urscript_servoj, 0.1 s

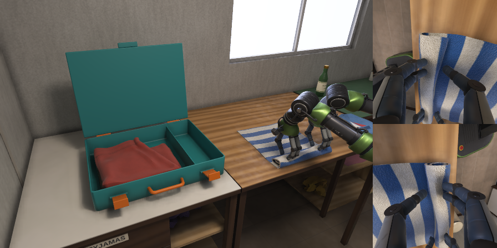R joints -38 37 69 -24 -88 -128, 577 136 39, -18 6 -98, -94 29 19, 30, tips 0 -24 145, 12 23 147, -12 23 147. L joints 9 25 89 13 -85 155, 629 298 39, -15 5 -99, 94 -30 -16, 29, tips 0 24 145, 12 -23 146, -12 -22 147. Torso joints 555. Base. Camera 252 1156 620, 68 -58 -46, -65 -76 -1
servoj([-0.6611, 0.6372, 1.2047, -0.4115, -1.5379, -2.2255]) # right
rq_move(195) # right
set_thumb([0.000, -0.024, 0.145]) # right
set_index([0.012, 0.023, 0.147]) # right
set_middle([-0.012, 0.023, 0.147]) # right
servoj([0.1656, 0.4313, 1.5479, 0.2349, -1.4902, 2.7097]) # left
rq_move(196) # left
set_thumb([0.000, 0.024, 0.145]) # left
set_index([0.012, -0.023, 0.146]) # left
set_middle([-0.012, -0.022, 0.147]) # left
set_torso([0.555])
set_base([0.000, 0.000, 0.0000])

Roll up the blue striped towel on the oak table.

servoj([-0.6754, 0.6224, 1.2295, -0.4688, -1.5140, -2.2155]) # right
rq_move(196) # right
set_thumb([0.000, -0.023, 0.145]) # right
set_index([0.012, 0.023, 0.146]) # right
servoj([0.1739, 0.4101, 1.5750, 0.2677, -1.4389, 2.7015]) # left
rq_move(194) # left
set_thumb([0.000, 0.025, 0.145]) # left
set_middle([-0.012, -0.023, 0.147]) # left
set_base([0.000, 0.000, 0.0002])
